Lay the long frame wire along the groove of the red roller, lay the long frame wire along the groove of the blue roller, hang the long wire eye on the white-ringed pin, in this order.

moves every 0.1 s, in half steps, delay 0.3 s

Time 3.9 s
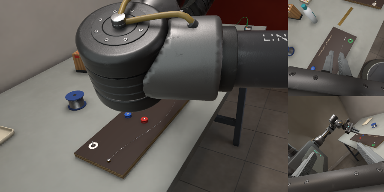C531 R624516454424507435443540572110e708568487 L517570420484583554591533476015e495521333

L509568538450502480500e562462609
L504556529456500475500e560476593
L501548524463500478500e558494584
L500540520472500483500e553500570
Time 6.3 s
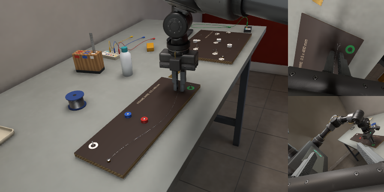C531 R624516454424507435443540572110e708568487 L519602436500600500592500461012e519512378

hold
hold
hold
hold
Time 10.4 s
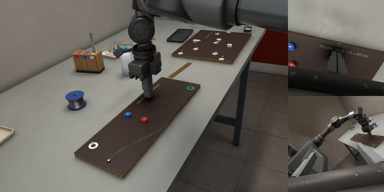C531 R624516453424507435443540572110e708568487 L492601426500600500543500590001e511515369

L465500466500430500500e482504473
L463498470500430500500e487500480
L461500472499430498500e491500484
L460500473498428501500
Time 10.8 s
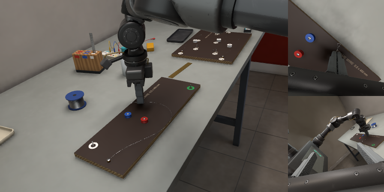C531 R624516454424507435443540572110e708568487 L485601418500600500488500599001e507515363

L456500471498428501500e494508492
L455500464500430500500e488506481
L454500455500432500500e483508470
L453500440500436500500e476504455
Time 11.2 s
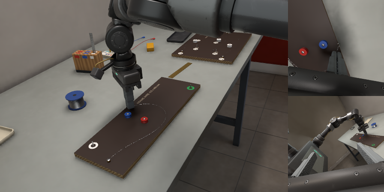C531 R624516454424507435443540572110e708568487 L477601413500600500442500581001e506516361

L453500430500444500500e475494446
L458500427500460500500
L466500435500476500500
L474500445500486500500
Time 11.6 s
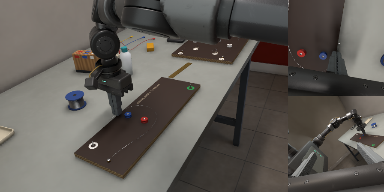C531 R624516454424507435443540572110e708568487 L468601403500600500414500552001e501516352

L481500454500492500500
L488500461500496500500
L493498468497498500500
L498494471494502502500
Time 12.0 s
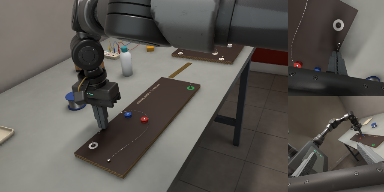C531 R624516454424507435443540572110e708568487 L461601391500600500407500537001e498516343

L505490476490506503500
L508490481488508504500
L507490490489506506500
L504494495
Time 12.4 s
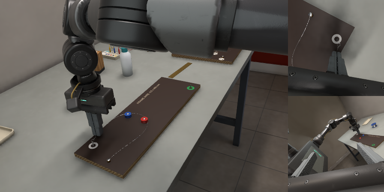C531 R624516454424507435443540572110e708568487 L460600384499600498407500536001e497514339

hold
L502500499499500498500
hold
L500500500
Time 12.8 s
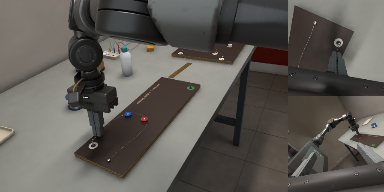C531 R624516454424507435443540572110e708568487 L462599382496600492408500539001e497513339

hold
hold
L499500498503500500500
L499502498
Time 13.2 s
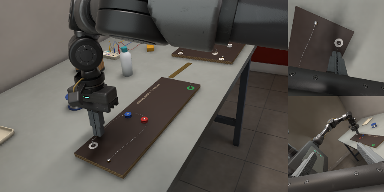C531 R624516454424507435443540572110e708568487 L462599382497600492408501539001e497513340

L500504500506500498500
L500508500508500497500
L499508498508500497500
L499508498508500497500
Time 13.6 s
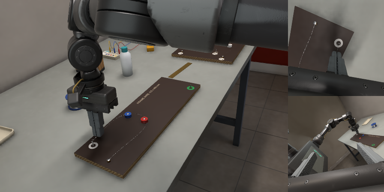C531 R624516454424507435443540572110e708568487 L461599382497600493408500539001e497513338

L501506502508500497500
L500506500508500497500
hold
hold
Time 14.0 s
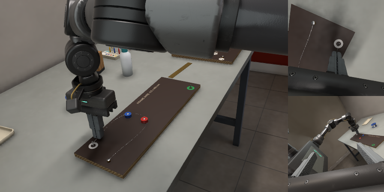C531 R624516454424507435443540572110e708568487 L461601382499600499408500539001e496514335

hold
hold
L500500500500500500529
hold
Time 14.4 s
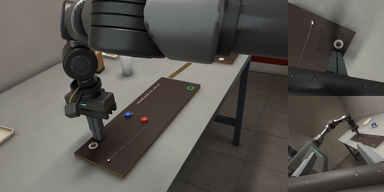C531 R624516454424507435443540572110e708568487 L461601382501600501408500539001e495515333

hold
hold
hold
hold
L502492499
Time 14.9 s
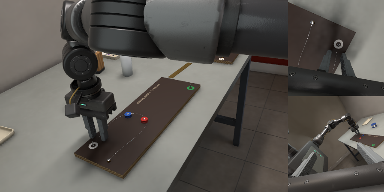C531 R624516454424507435443540572110e708568487 L461601382501600501408500539030e495515333

L502478499498500501500
L503462498500502507500
L506452498506504515500
L511442494511506522540e497458430
L517434490513510528500
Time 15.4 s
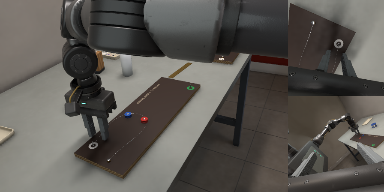C531 R624516454424507435443540572110e708568487 L461599382500600501408500540030e495513332

L525432486514516532500
L528434484512520533500
L532440483510522530500
L536446481507524530500e512472439
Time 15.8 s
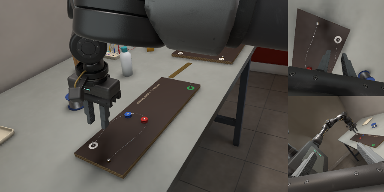C531 R624516453424507435443540572110e708568487 L464587381484598509412481544039e495505316

L534454482505522526500e515464454
L531466484501518522500e514466469
L520480490500510513500
L509492496
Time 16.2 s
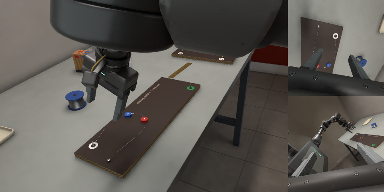C531 R624516454424507435443540572110e708568487 L471575377465591520427460555070e497499304

L500498500500502500500
hold
hold
hold
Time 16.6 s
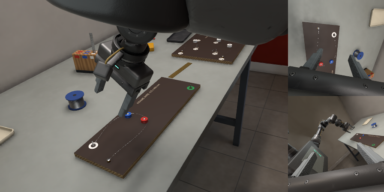C531 R624516454424507435443540572110e708568487 L474571375458588522434454559070e498496301

hold
hold
hold
hold
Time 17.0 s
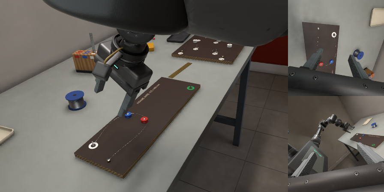C531 R624516454424507435443540572110e708568487 L474571375459588523434454559070e498496301

hold
hold
hold
hold
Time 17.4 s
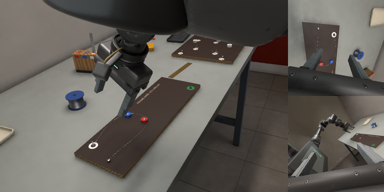C531 R624516454424507435443540572110e708568487 L474571375459588523434454559070e498496301

hold
hold
hold
hold
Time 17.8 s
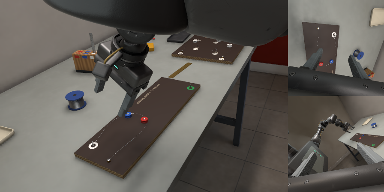C531 R624516454424507435443540572110e708568487 L474571375459588523434454559070e498496301

done
